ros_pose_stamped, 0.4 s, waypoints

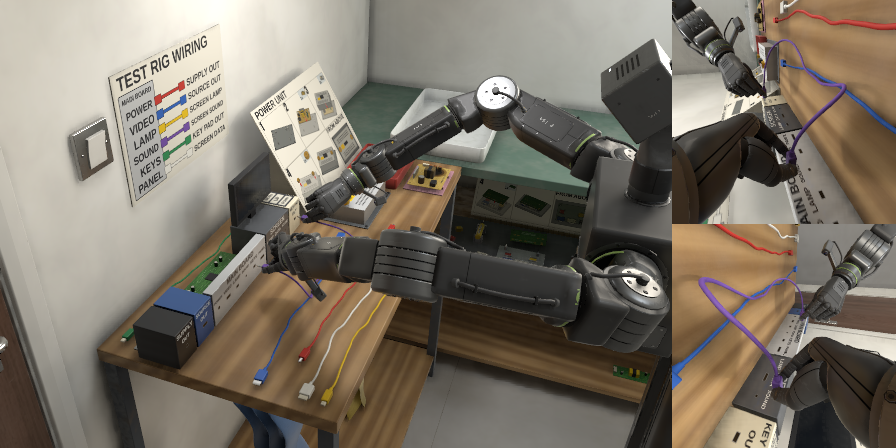R 706 -146 81, 77 -1 -64, 5 100 4, 2, tips 11 29 104, 13 49 106, 5 38 53, -9 36 47, -18 35 43. L 707 57 79, 77 1 -64, -4 100 -3, 2, tips 11 -28 105, 14 -48 106, 5 -37 53, -9 -36 47, -19 -36 42. Base. Camera 200 1020 851, 30 -80 -53, -93 -36 1
right_pose: {position: {x: 0.7060, y: -0.1461, z: 0.0806}, orientation: {x: 0.030, y: 0.905, z: 0.007, w: 0.424}}
right_gripper: {position: 0.0019}
right_thumb: {thumb_x: 0.0112, thumb_y: 0.0287, thumb_z: 0.1044}
right_index: {index_x: 0.0131, index_y: 0.0490, index_z: 0.1058}
right_middle: {middle_x: 0.0053, middle_y: 0.0376, middle_z: 0.0530}
right_ring: {ring_x: -0.0087, ring_y: 0.0363, ring_z: 0.0472}
right_little: {little_x: -0.0183, little_y: 0.0350, little_z: 0.0430}
left_pose: {position: {x: 0.7065, y: 0.0573, z: 0.0792}, orientation: {x: -0.024, y: 0.905, z: -0.006, w: 0.424}}
left_gripper: {position: 0.0024}
left_thumb: {thumb_x: 0.0115, thumb_y: -0.0278, thumb_z: 0.1047}
left_index: {index_x: 0.0137, index_y: -0.0483, index_z: 0.1056}
left_middle: {middle_x: 0.0052, middle_y: -0.0374, middle_z: 0.0532}
left_ring: {ring_x: -0.0089, ring_y: -0.0362, ring_z: 0.0470}
left_little: {little_x: -0.0188, little_y: -0.0355, little_z: 0.0425}
base: {forward: 0.0000, left: 0.0000, turn_left: 0.000}

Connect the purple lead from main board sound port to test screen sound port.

right_pose: {position: {x: 0.7061, y: -0.1449, z: 0.0789}, orientation: {x: 0.012, y: 0.908, z: 0.013, w: 0.419}}
right_gripper: {position: 0.0000}
right_thumb: {thumb_x: 0.0122, thumb_y: 0.0348, thumb_z: 0.1034}
right_index: {index_x: 0.0141, index_y: 0.0420, index_z: 0.1038}
right_middle: {middle_x: 0.0053, middle_y: 0.0376, middle_z: 0.0545}
right_ring: {ring_x: -0.0087, ring_y: 0.0352, ring_z: 0.0488}
right_little: {little_x: -0.0183, little_y: 0.0350, little_z: 0.0440}
left_pose: {position: {x: 0.7068, y: 0.0523, z: 0.0783}, orientation: {x: -0.007, y: 0.907, z: -0.016, w: 0.420}}
left_gripper: {position: 0.0000}
left_thumb: {thumb_x: 0.0138, thumb_y: -0.0346, thumb_z: 0.1028}
left_index: {index_x: 0.0143, index_y: -0.0432, index_z: 0.1036}
left_middle: {middle_x: 0.0052, middle_y: -0.0374, middle_z: 0.0548}
left_ring: {ring_x: -0.0089, ring_y: -0.0357, ring_z: 0.0485}
left_little: {little_x: -0.0178, little_y: -0.0345, little_z: 0.0439}
base: {forward: 0.0000, left: -0.0001, turn_left: 0.000}
